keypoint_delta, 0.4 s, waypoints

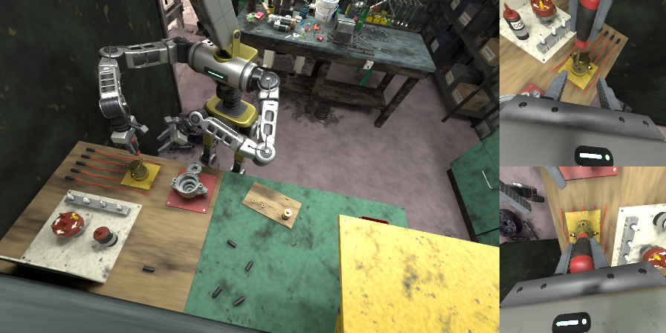R -393 760 567, 0 100 0, -3 0 -100, 29. L -298 779 605, -77 61 -19, -24 0 97, 56. Base. Camera 996, 7 83 55, 100 -9 0

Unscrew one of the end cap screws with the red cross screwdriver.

R497502498468500477532500525 L500500500 B500500500
